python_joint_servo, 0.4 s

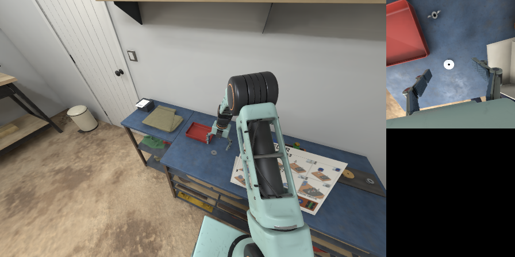R joints -30 50 -11 91 13 40 15, 536 210 861, 1 0 -100, -3 -100 0, 116. Torso joints 405. Base. Camera -6 166 1543, 65 26 -71, 37 -93 0
arm.servo_j([-0.524, 0.874, -0.187, 1.581, 0.221, 0.702, 0.265])
arm.gripper.move(0.116)
torso.move(0.405)
base.move(0.000, 0.000, 0.000)

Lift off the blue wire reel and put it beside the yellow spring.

arm.servo_j([-0.383, 0.910, -0.195, 1.362, 0.199, 0.886, 0.169])
